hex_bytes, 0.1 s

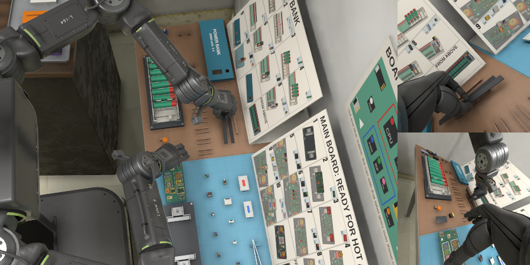R -73 1205 438, 0 100 0, 65 0 76, 81, tips 13 -10 103, 18 89 104, 3 90 105, -10 90 102, -24 88 86. L 89 1263 604, 0 100 0, -99 0 -13, 1, tips 12 -29 105, 14 -48 106, 5 -37 58, -8 -34 52, -18 -33 46. Base. Camera 2140, 1 92 40, 100 -1 0

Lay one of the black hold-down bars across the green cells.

800800800800800800000800800800800800800800800800800800800800800800795874788800800800FFF800800800800800800800800800800800800800800800800800800
